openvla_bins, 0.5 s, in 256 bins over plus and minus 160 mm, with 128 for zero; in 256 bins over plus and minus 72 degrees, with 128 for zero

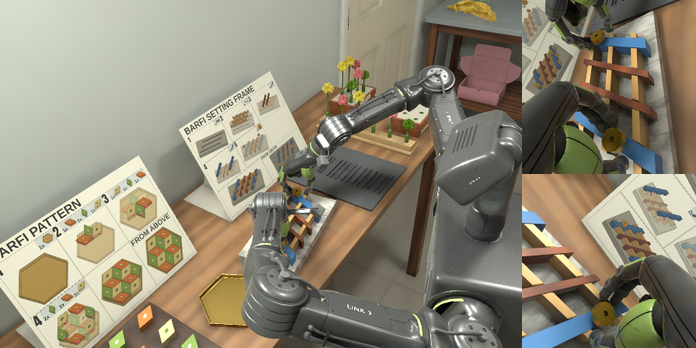R 103 46 1385, 8 80 60, -97 -9 24, 35, tips 15 22 124, 24 72 125, 6 72 125, -10 40 65, -22 40 57. L 51 167 1230, 7 81 58, -4 59 -81, 35, tips 16 -22 124, 23 -72 125, 6 -71 125, -10 -40 63, -21 -38 58. Base. Camera 932, -7 -80 -59

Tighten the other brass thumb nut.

128 129 129 123 74 87 94 128 128 128 128 128 128 128 128 128 128 128 128 128 128 129 129 129 128 123 73 88 93 128 128 128 128 128 128 128 128 128 128 128 130 127 127 130 128 128 128
